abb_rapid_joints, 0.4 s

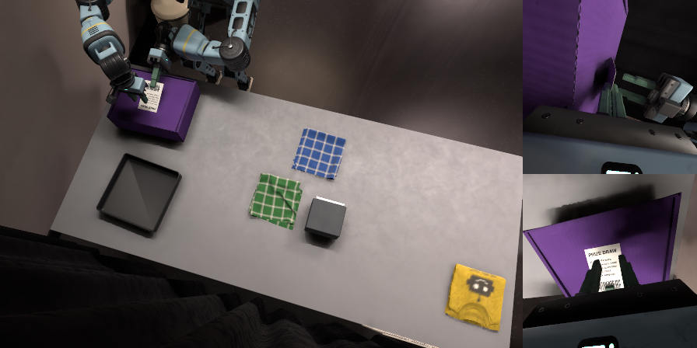R joints 137 0 -94 46 -76 95 44, 637 -17 946, 0 4 -100, 4 -100 -4, 32. L joints 120 12 -101 118 7 -106 14, 555 -3 919, 98 2 -21, 21 2 98, 0. Torso joints 306. Base. Camera 1150 647 2142, -28 -12 -95, -27 96 -4
T_ROB_R: MoveAbsJ [136.8,0.4,-94.1,46.4,-76.1,94.9,43.9], vmax, fine, tool0;
T_ROB_R: g_MoveTo 31.8;
T_ROB_L: MoveAbsJ [119.9,11.8,-100.7,117.7,6.9,-105.8,13.6], vmax, fine, tool0;
T_ROB_L: g_MoveTo 0.0;
Set_torso [306.2];
Set_base [0.0,0.0,0.0];

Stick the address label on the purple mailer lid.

T_ROB_R: MoveAbsJ [135.4,-3.0,-95.3,44.0,-77.2,94.3,45.3], vmax, fine, tool0;
T_ROB_L: MoveAbsJ [119.0,11.6,-101.5,117.8,5.9,-106.1,14.1], vmax, fine, tool0;
